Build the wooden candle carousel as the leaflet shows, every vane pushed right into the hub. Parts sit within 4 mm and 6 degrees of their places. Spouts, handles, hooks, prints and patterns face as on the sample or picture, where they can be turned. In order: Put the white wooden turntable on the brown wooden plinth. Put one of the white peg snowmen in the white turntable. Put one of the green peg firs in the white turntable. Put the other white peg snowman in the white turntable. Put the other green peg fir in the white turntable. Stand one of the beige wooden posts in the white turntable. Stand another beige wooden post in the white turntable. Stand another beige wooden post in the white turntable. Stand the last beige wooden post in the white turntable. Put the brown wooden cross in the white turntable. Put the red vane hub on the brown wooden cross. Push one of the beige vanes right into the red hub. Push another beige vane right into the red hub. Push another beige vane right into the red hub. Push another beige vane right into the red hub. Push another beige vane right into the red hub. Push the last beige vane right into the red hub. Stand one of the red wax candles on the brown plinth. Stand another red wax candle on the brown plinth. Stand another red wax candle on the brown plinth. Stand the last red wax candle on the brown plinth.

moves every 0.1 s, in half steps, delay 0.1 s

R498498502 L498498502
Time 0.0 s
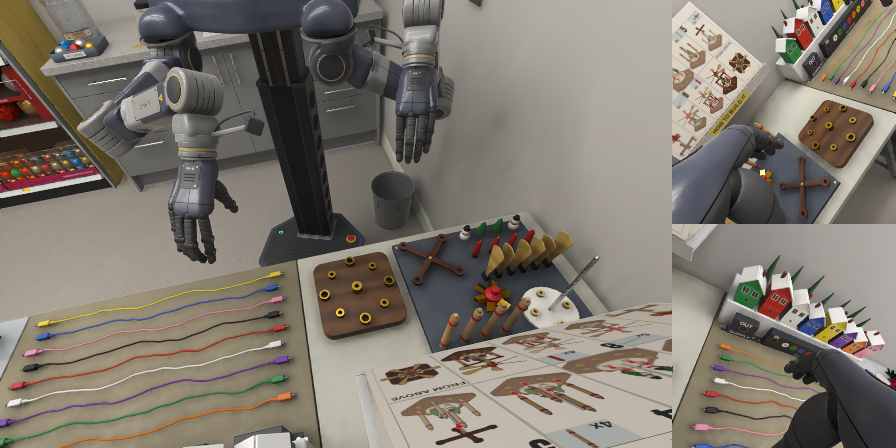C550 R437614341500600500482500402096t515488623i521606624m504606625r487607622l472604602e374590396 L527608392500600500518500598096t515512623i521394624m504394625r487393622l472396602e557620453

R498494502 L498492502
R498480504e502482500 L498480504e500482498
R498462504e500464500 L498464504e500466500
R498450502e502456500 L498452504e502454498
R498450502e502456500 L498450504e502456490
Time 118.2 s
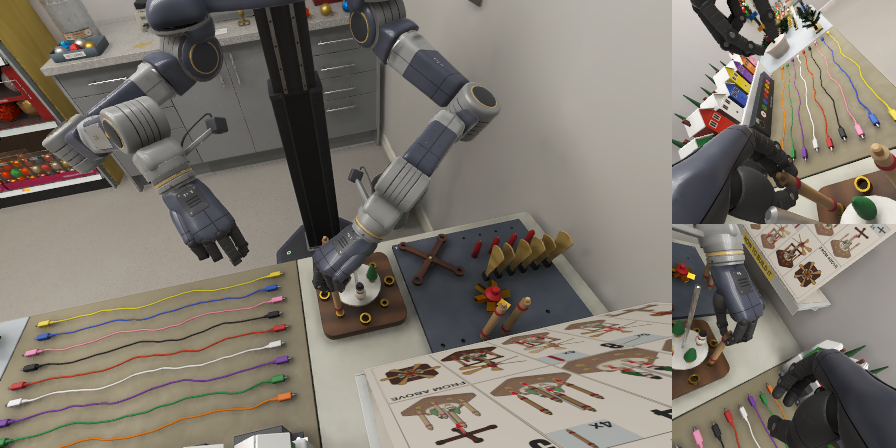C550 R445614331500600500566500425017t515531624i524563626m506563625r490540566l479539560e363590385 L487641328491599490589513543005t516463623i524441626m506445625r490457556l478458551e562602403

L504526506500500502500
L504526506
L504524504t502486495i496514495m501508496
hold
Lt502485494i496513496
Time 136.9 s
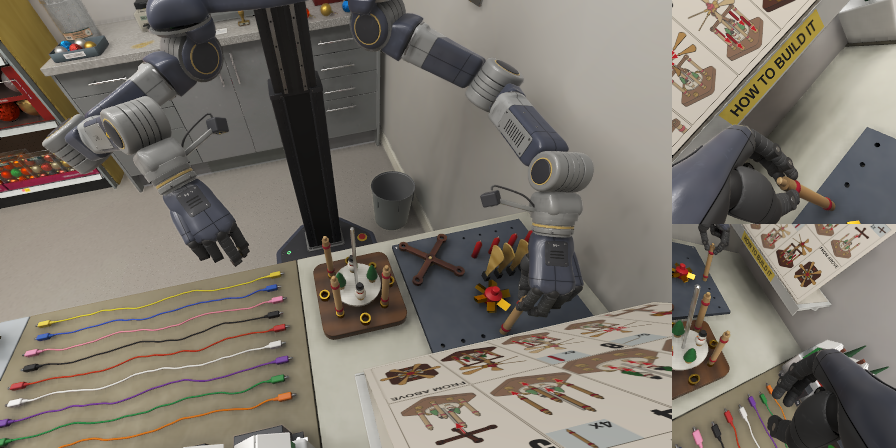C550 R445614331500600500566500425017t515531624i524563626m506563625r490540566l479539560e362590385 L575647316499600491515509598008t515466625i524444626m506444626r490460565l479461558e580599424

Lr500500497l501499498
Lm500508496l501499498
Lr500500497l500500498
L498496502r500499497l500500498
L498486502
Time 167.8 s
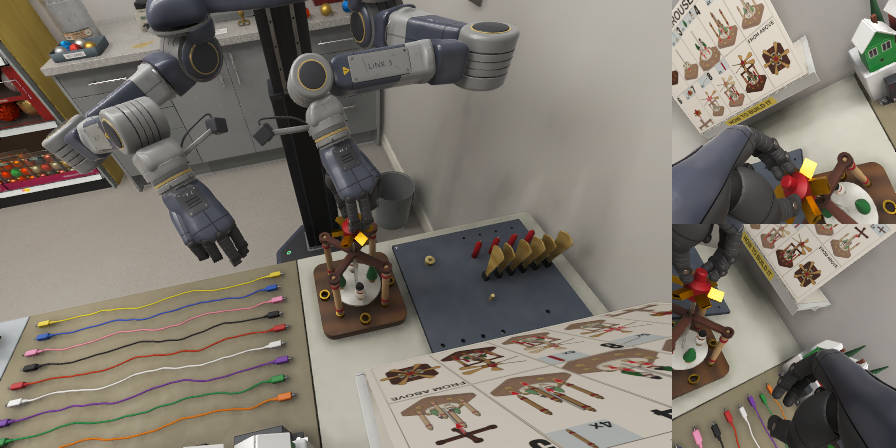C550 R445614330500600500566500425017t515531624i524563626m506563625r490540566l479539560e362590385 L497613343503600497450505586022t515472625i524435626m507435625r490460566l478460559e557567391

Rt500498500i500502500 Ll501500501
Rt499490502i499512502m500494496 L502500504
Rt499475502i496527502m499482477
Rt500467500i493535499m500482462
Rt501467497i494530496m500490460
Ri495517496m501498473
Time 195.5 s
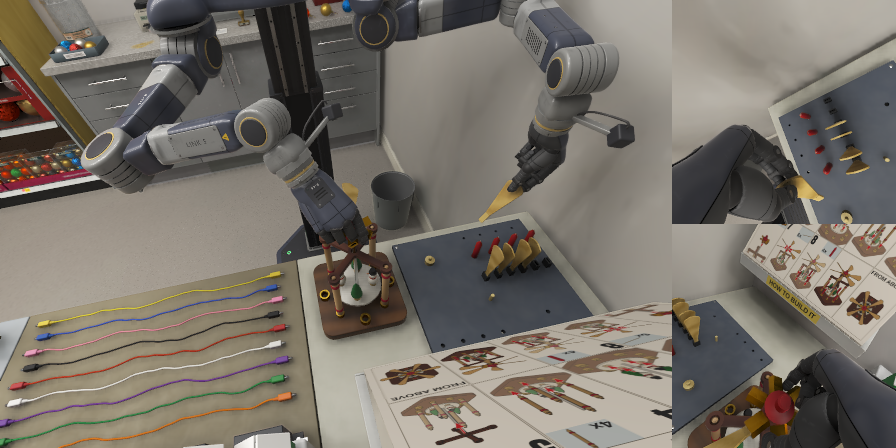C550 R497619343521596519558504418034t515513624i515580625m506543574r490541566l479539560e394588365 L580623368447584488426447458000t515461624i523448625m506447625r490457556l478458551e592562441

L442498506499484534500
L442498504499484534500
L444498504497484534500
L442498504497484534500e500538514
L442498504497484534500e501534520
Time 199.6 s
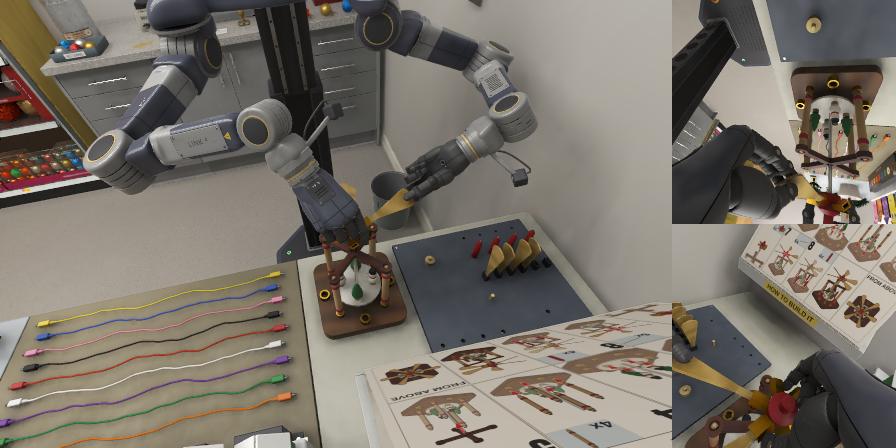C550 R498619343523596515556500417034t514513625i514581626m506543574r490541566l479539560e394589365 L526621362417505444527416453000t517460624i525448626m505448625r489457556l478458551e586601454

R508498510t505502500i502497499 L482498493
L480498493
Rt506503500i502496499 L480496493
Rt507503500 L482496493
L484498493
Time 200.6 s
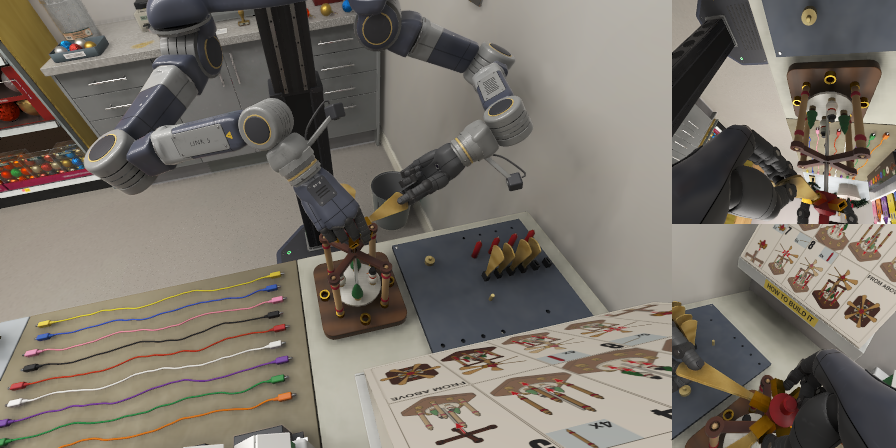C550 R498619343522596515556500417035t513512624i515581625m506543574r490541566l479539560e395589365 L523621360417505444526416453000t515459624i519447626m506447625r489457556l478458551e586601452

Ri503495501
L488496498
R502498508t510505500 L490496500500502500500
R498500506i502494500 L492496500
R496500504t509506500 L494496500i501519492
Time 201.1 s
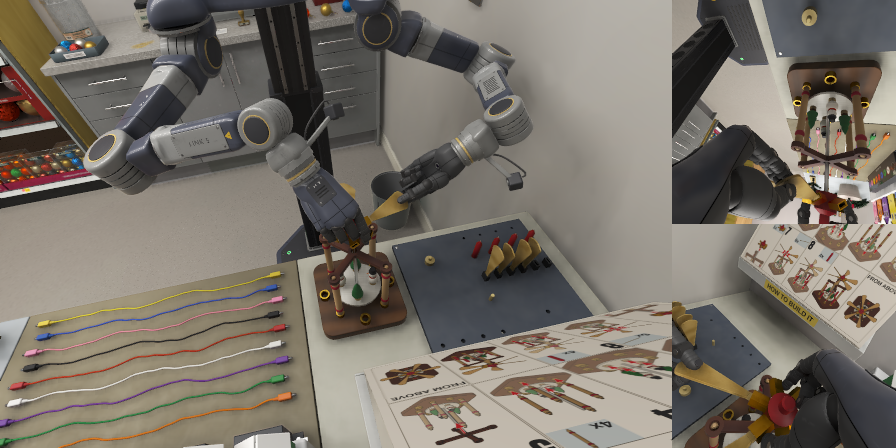C550 R498619343522596515556500417035t515512624i516580626m506543574r490541566l479539560e395589365 L523621360417505445526416453000t514459624i518447625m506447625r489457556l478458551e586601452

R496500502 L494496500502500498500t503477490i502515494m499512494e506488494
Rt506506500 L496496502t501492497i501505498m500504498
R500498504t504506500i500496499 Lt499501500i498500500m500499500
Rt503505500i500497499 Lt499502500i495498500m501498500
Rt502505499 Lt499503500i497497500m500497500
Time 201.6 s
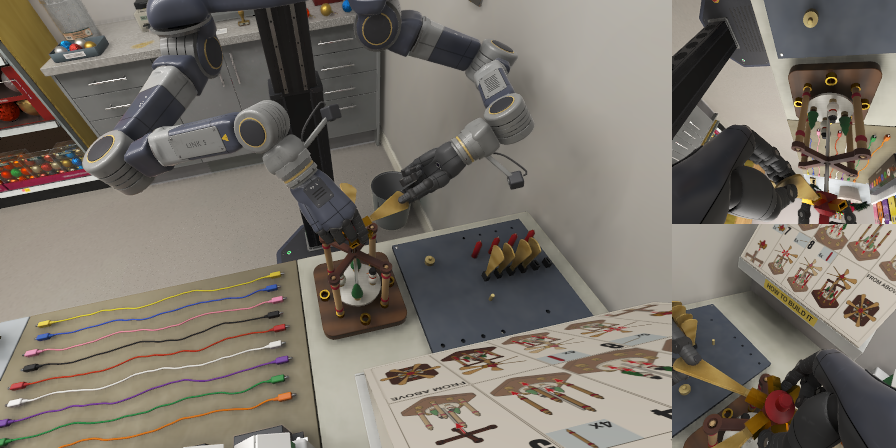C550 R497619343523596516556500417031t520514625i516578625m506543574r490541566l479539560e394589365 L523620360417506445525416452001t515462624i520446626m506446626r489457556l478458551e587599451

Rt500504500i499499500 Lt499503500i498495500m500496500
Lt500505500i501492500m500494500r500502503l500502503
Rt498502500i499500500 Li503495500r501503504l501503505
Rt497501500 Lt501502500i504498499r500502506l500501503
Ri500501500 Ll501501505
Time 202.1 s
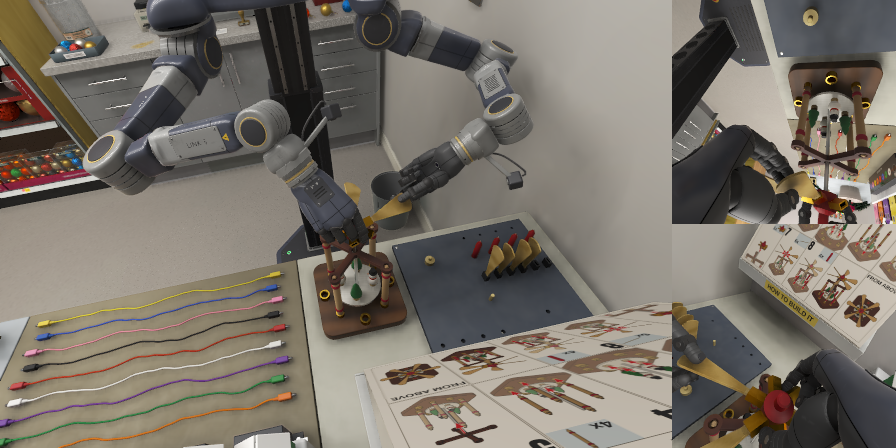C550 R497619343523596516556500417029t519517625i515578625m506543574r490541566l479539560e394589365 L523620360417506445525416452012t515467624i520439626m506440626r490460559l478460554e587599451

Rt497499500 Li502501500m501500500r500500502
Rt497499499 Lr500500502l501501504
R498498502t497498499 L500498502i501500500r500500502
R498488502 L508498508r500500502
R498478502500502500500t498498500i500501500 L517498515r500500502
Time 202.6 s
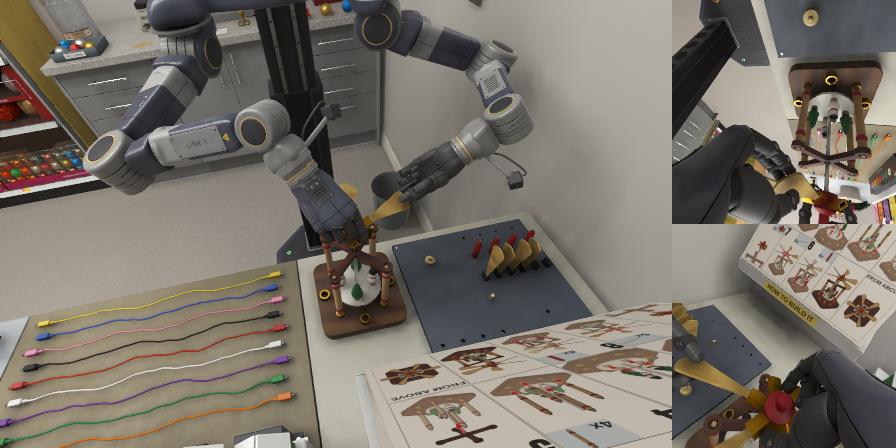C550 R497619343523596516556500417031t515515624i515579625m506543574r490541566l479539560e394589365 L523620360417506445525416452012t515467624i523440625m507439626r490460564l479461559e587599451

R498476502500508500500t500499500 L525498521r500500502
R498480502500516500500e506482494 L535496525500502496500t500501500m500501499
R496486504500524498500e508482494 L549494524502506486500t500496499i500502499m500503498r500499500
R496492504500532498500 L561494520503510476500t500499500i500501500m500501500r500500501
R496496502500536498500 L560496508503514470500t500497500i500501500m500502500r500500499
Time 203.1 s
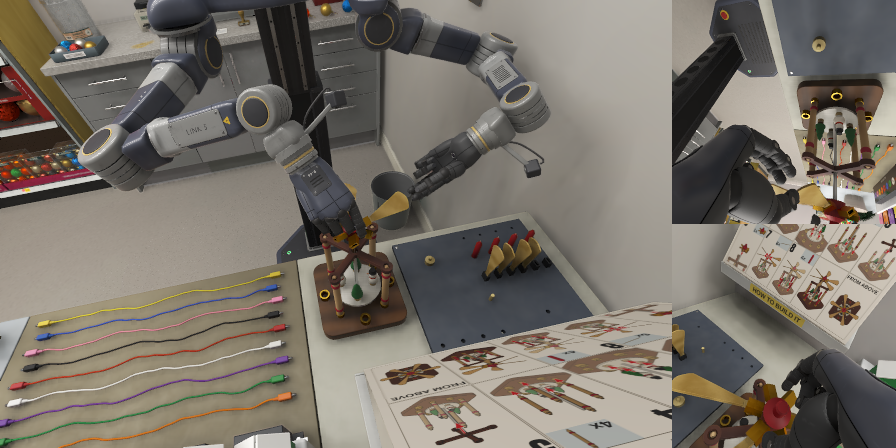C550 R497614343526596512544500410033t515514624i515580625m506543574r490541566l479539560e395585364 L533620366416513447518415451010t515465624i523441625m507441624r490460566l479461559e588597457

R496498502502536498500 L556496498503516468500t501493498i500503499m499503499r500500498l500499498e517440471
R496498504502534500500 L550496492503514468500t501489496i499506498m499506497r500500497l501500497
R496498504502534500500 L546498491505514468500t500503501i500499501m500498501r500500501l500500501
R496500504500536498500 L542500489505516468500l500500502
R496500504500536498500 L542502487503516466500t499508503l500500502
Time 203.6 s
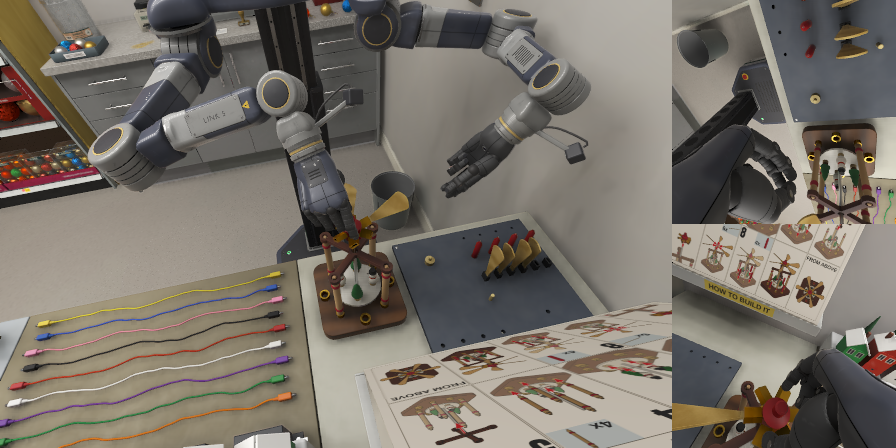C550 R497614343530595503508501400033t515514624i515580625m506543574r490541566l479539560e403584362 L550621365418542462482417447006t516463624i523442625m506442625r490460565l479461559e592580448

R496500504502536500500e534488493 L544504485503516466500
R496498502502536500500 L544506485505514468500
R498498502500536500500 L544510485505514468500
R498500504500534498500 L543514483503516466500
R496504504502534498500 L543516483503516466500e491468460
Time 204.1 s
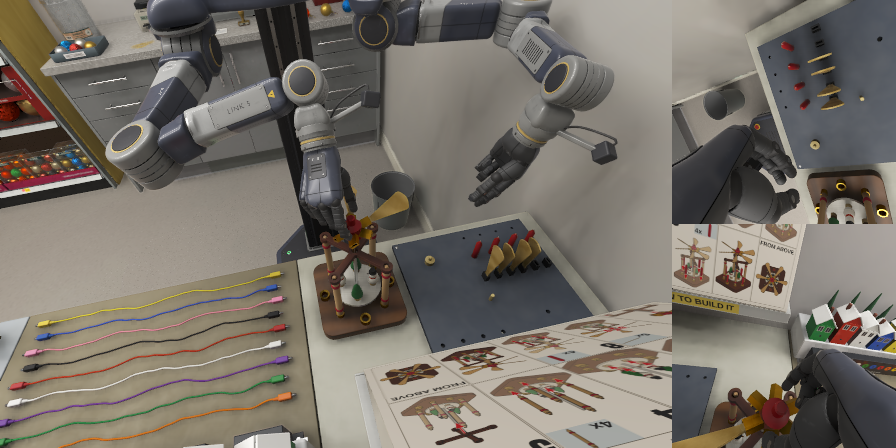C550 R497614343531595494478502403033t515514624i515580625m506543574r490541566l479539560e411583361 L562624361428565474453428449010t515466625i523441626m506440626r490460566l479461559e592572440

R496508504502532500500 L546520485505516468500e489470460
R498512504500524500500 L546522487505516468500
R498516504500514500500 L548526486503516468500
R498518502 L548526486503516468500
R498520502500502500500 L546530489503516468500
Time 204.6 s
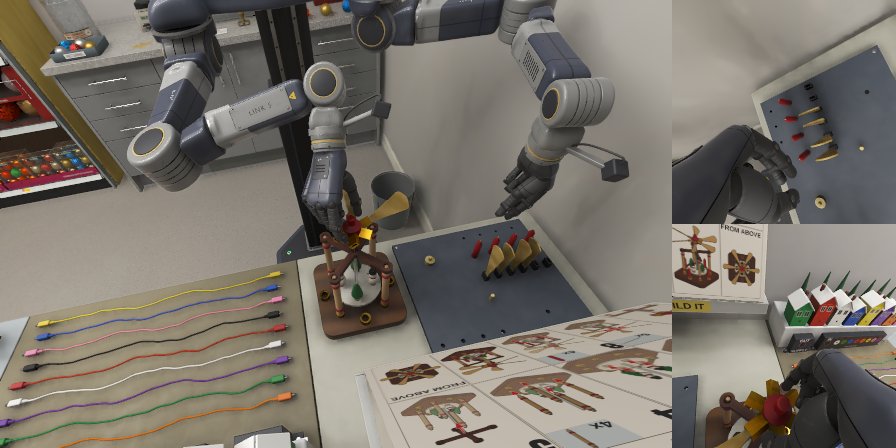C550 R497617344529595489457503410033t515514624i515580625m506543574r490541566l479539560e418585361 L576631357448584487427448456010t515466625i523441626m506440626r490460566l479461559e589566431

R496512502 L544530489503516466500
Re498496500 L542528489503516466500
Rt500500501 L540524491503516466500
L536524493503516468500
R498500502 L532522495503516468500
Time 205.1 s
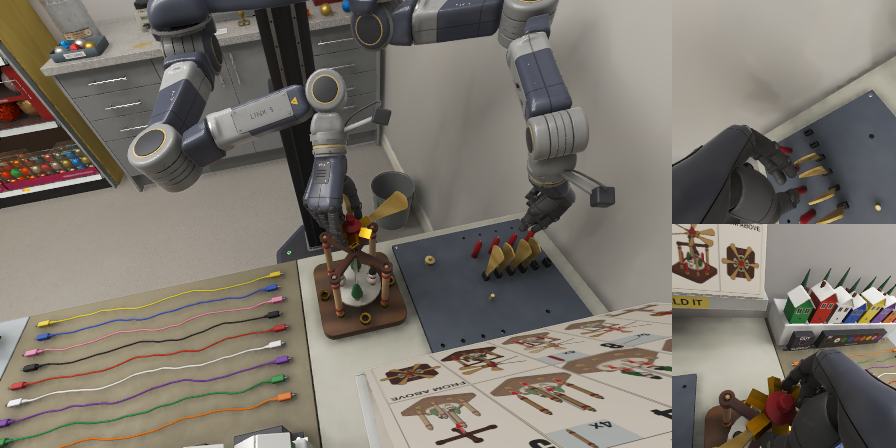C550 R497619344529595489456503410033t515514625i515580625m506543574r490541566l479539560e418586361 L590640354477597497407478469010t515466625i523441626m506440626r490460566l479461559e586565423

L526518495503516468500e487492474
L516514497503514472500e489496480
L506512500501510478500e491500484
L500516502502506486500
Rt500500499 L498516502
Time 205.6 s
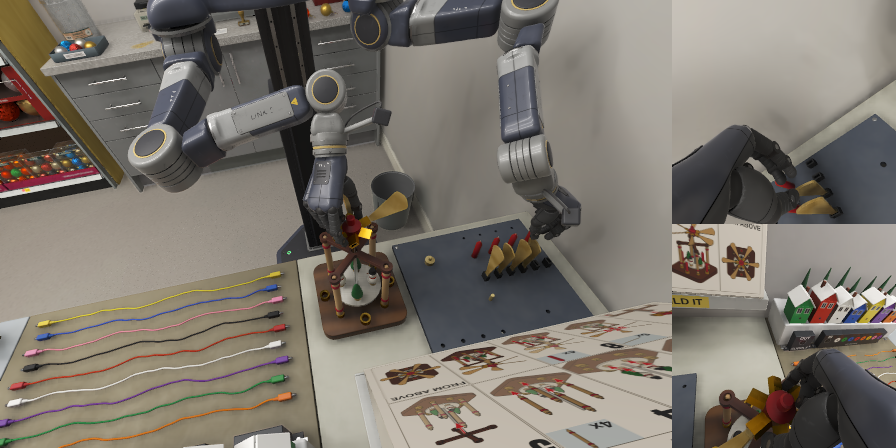C550 R497619344529595489456503410033t515514625i515580625m506543574r490541566l479539560e418586361 L596645353499600500402499480010t515466625i523441626m506440626r490460566l479461559e584564419

L496512502
hold
L498498502
hold
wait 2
L498510500
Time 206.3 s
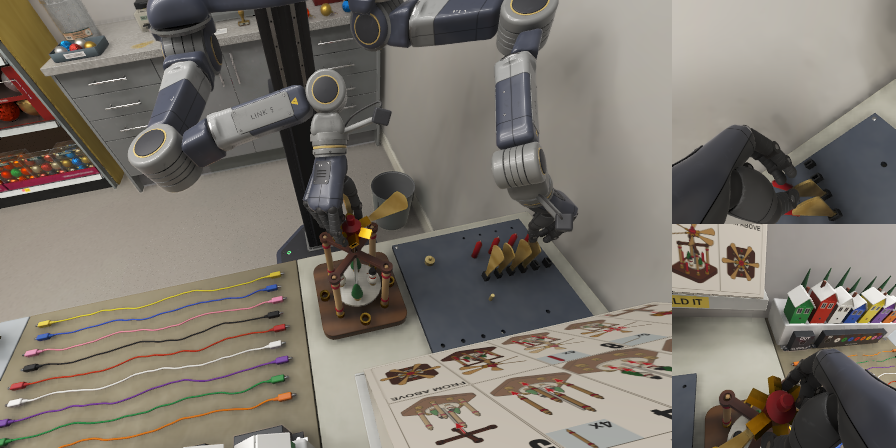C550 R497619344529595489456503410033t515513624i515580625m506543574r490541566l479539560e418586361 L596647353500600501402500480010t515466625i523441626m506440626r490460566l479461559e584565418

L498524500498500500500
L498530502
L500526504
L498514502
hold
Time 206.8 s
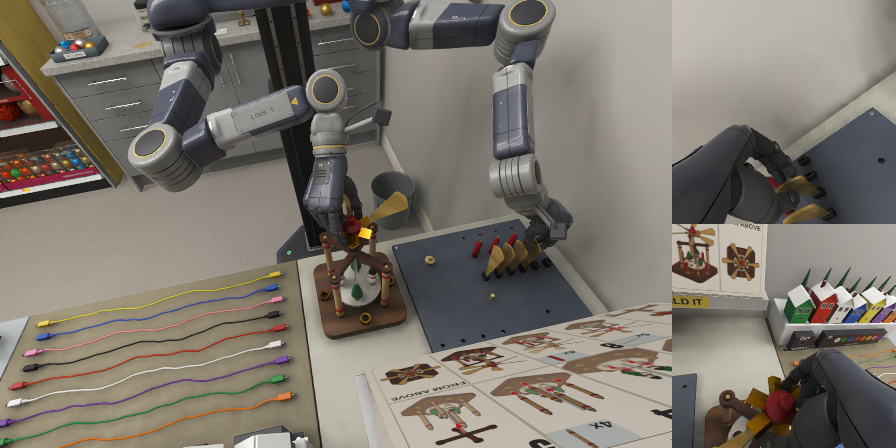C550 R497619344529595489456503410033t515513624i515580625m506543574r490541566l479539560e418586361 L596653353500600500402500480010t515466625i523441626m506440626r490460566l479461559e584569418

hold
Lt500495500i500505500m500505500
L498498502t500494500i500506500
Lt500494500i500507500m500506500
Lt500494500i500506500m500506500
Lt500496499i500503499m500502499
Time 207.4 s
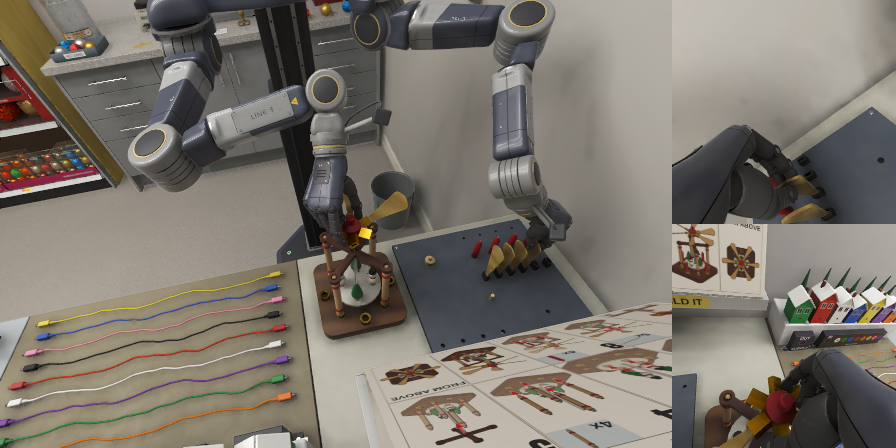C550 R497619344529595489456503410033t515513624i515580625m506543574r490541566l479539560e418586361 L596653353500600500402500480001t515462625i524445626m506445626r490460566l479461559e583570418

Lt501491496i499505497m499503497r500500498l500500498
Lt502486494i498505497m499505496r500500497l501500497
Lm499504497
Lt501486495i498508497m500506498r500500497l501499497
Lr500500497
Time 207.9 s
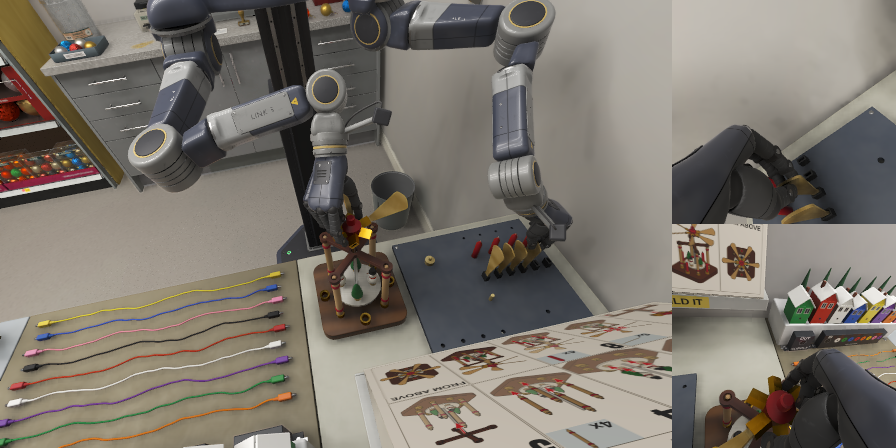C550 R497619344529595489456503410033t515513624i515580625m506543574r490541566l479539560e418586361 L596654353500600500402500480000t515460624i523446626m506446625r490460563l479461557e584570418

Ll500500498
Lr500500497l500500498
hold
L498496502r500499497l500499498
R496498502500496500500 L498484502
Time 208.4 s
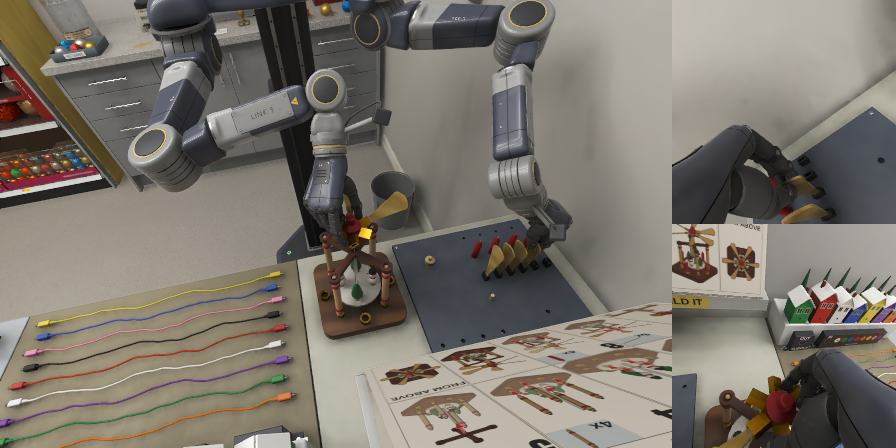C550 R497619344529595489456503410033t515513624i515580625m506543574r490541566l479539560e418586361 L596653353500600500402500480000t515460624i524447626m507447625r490460559l479460553e584570418

R496498500500490500500 L496470502
R498498500500482500500 L496454502t502486495r500499498l500499498e500472502
R498500500500476500500 L496444506e502462510
R496498500500470502500 L495436520
R496498502500466502500t500500501 L491430534r499498499
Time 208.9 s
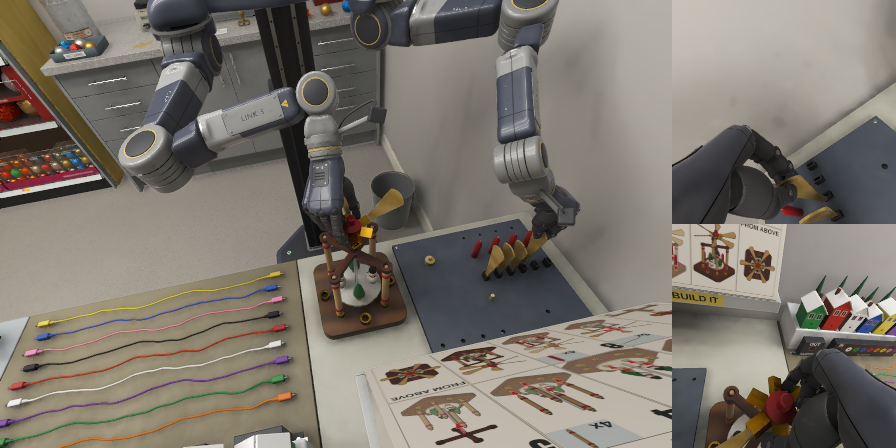C550 R497619343530595493471503404033t515513624i515580625m506543574r490541566l479539560e414586361 L596643354500600500402500480000t515460624i524447626m507446625r490458556l478458551e584564419

R498498502500466500500 L489428546
R498498500500466500500e462496503 L488434548e516478548
R498498498500464500500t499501500 L489450536500498506500e513492540
R498498498498464502500 L489468522499492516500
R498500500500466502500 L478480513499488524500
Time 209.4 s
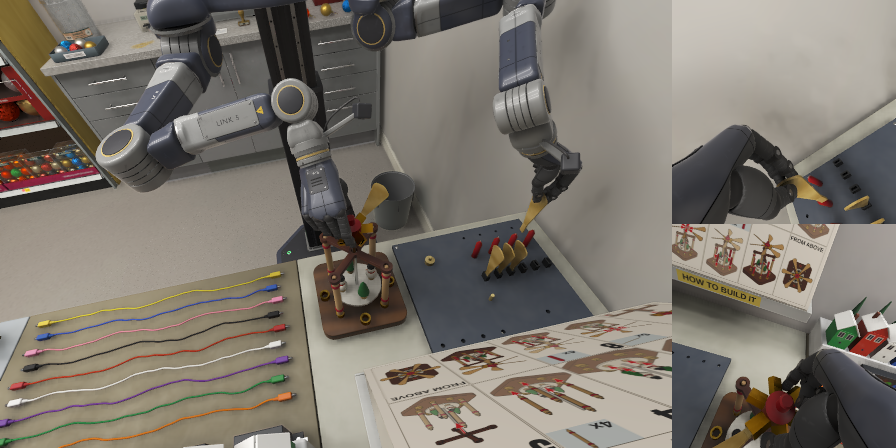C550 R497619343529596503503502400033t515513625i515580625m506543574r490541566l479539560e404585362 L593627364497600499402497479000t515460624i524447626m507446625r490457556l478458551e588556431

R500498500500466500500 L468486509499486530500
R498498500500466500500 L460490507497484534500e504508510
R498498500500466500500 L456492507497484534500e502502508
R498498500500466500500 L456494507497484534500e504510508
R498498500500466500500 L456494507497484534500e506520510
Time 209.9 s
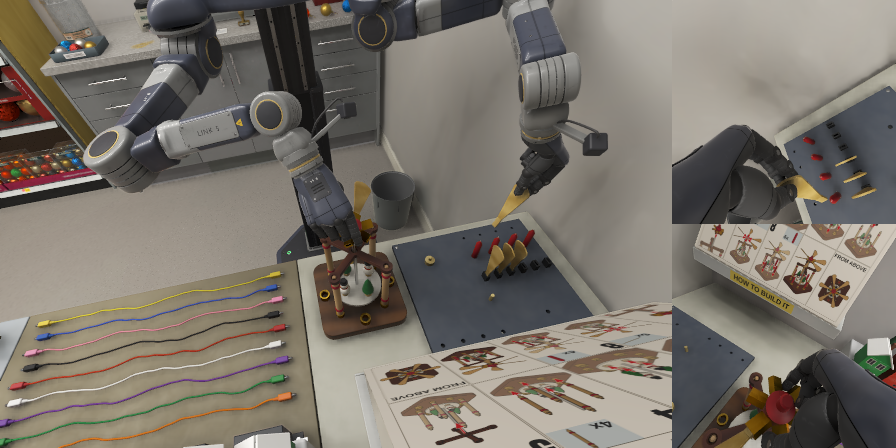C550 R497619343525596512535503406033t515514625i515580625m506543574r490541566l479539560e397586364 L583624366468595495411468466000t515460624i524447626m507446625r490457556l478458551e589557436

R498500500500468500500 L454496507497484534500e506524512
R498500500500472502500 L454496505497484534500e504522506
R498498500500480502500 L452494506497482534500e504524508
R500498502500486500500t500499500 L450494508497482534500e506532514
L448494508497484534500e504532510
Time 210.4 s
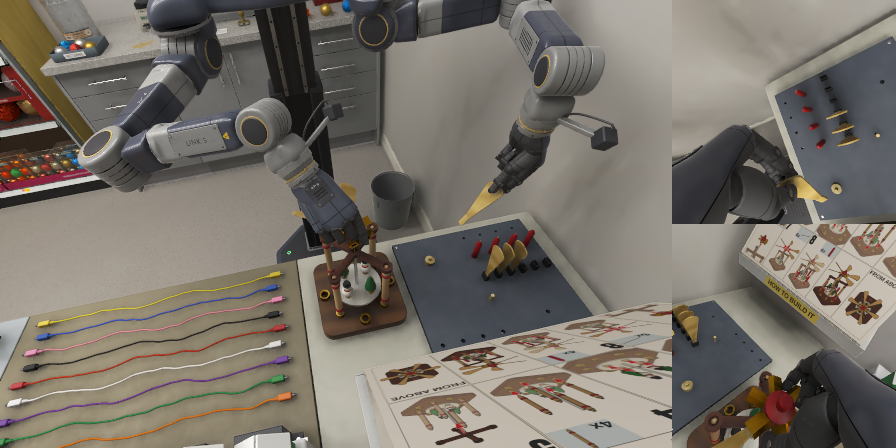C550 R497619343520596519558504419033t515514625i515580625m506543574r490541566l479539560e394586365 L568622367439578484435440454000t515460624i524447626m507446625r490457556l478458551e592564440

Re498498500 L450494506497484534500e502534512
L448496506497484534500e504536514
L448496506497484532500e503540518
R496500502 L448496506497484532500e501544516
L448496506497484534500e501540522
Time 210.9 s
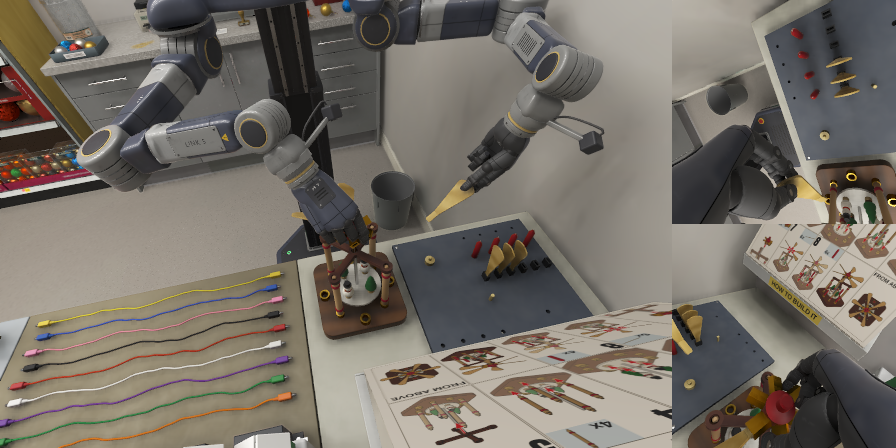C550 R497619343520596519558504419034t515513625i515580625m506543574r490541566l479539560e394586365 L554620367422555471465422448000t515460624i524447626m507446625r490457556l478458551e593574445

L448498506497482534500e499542524
L450498504497482534500
L450496504497484534500
L450500504497484534500
L450500502497484534500
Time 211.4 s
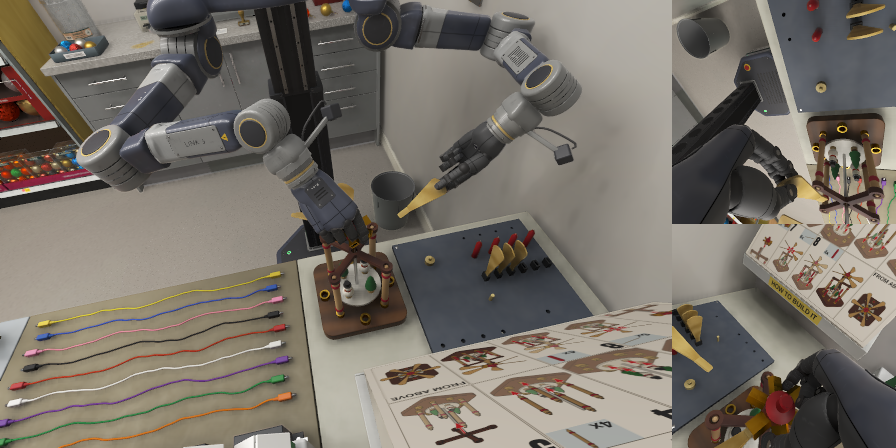C550 R497619343520596519558503419034t515513625i515580625m506543574r490541566l479539560e394586365 L540619367414527456500415447000t515460624i524447626m507446625r490457556l478458551e591587453

L454502499497486532500
L462502497497486528500
L470502495497488522500
L474500491498494512500
L478500489500498504500
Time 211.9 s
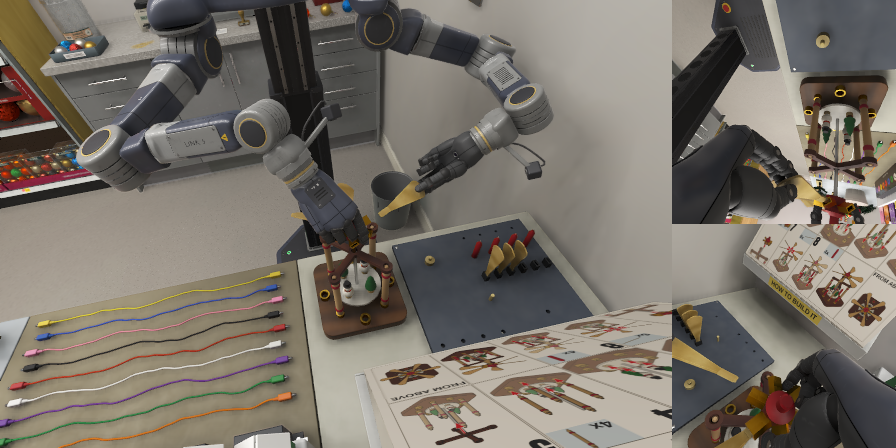C550 R497619343520596519558503419034t515513625i515580625m506543574r490541566l479539560e394586365 L532619366416506446525417450000t515460624i524447626m507446625r490457556l478458551e588598457

L486500494
hold
L498498502
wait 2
Lt503487496
R498500502500502498500 L496500502500502500500
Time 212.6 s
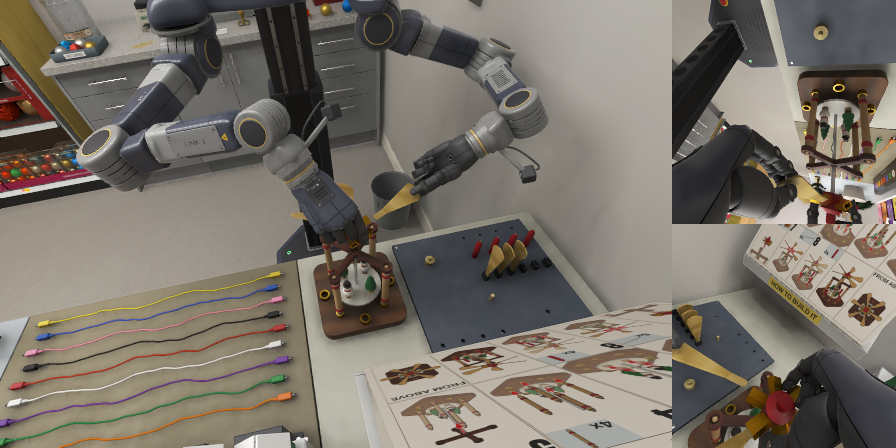C550 R497619343520596519558503419034t515513625i515580625m506543574r490541566l479539560e394586365 L529619364416506446526417450000t515460624i524447626m507446625r490457556l478458551e587599455

R500500502498502494500 L492500502500504500500
R500502502498502492500 L488500502500504498500
L488500500
L488500500
R500498502t500501500 L490500498500502500500
